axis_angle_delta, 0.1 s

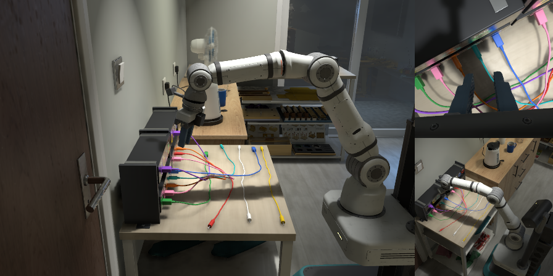R 692 35 182, 23 -10 -97, -43 -90 -1, 25. Base. Camera 637 1154 624, -2 -93 -36, -100 2 -1

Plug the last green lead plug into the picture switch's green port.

position: -1.3 -5.2 -0.1; rotation: -0.05 0.06 -1.00 7.3
